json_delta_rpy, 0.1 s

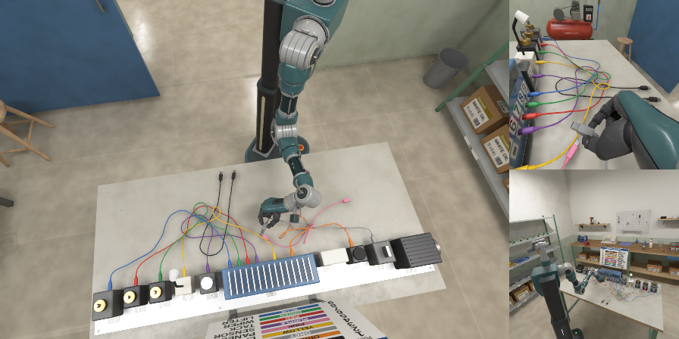R 217 -615 98, 7 -51 -86, -99 -13 0, 4, tips 17 33 125, 16 59 126, 7 45 63, -10 43 56, -22 42 51. Base. Camera 277 -820 1142, -19 34 -92, 86 51 1

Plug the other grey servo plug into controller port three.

{"arm": {"position": {"x": 6.6, "y": -0.3, "z": 0.7}, "rotation": {"roll": 1.1, "pitch": 0.1, "yaw": 3.9}, "grip": 0.00}}
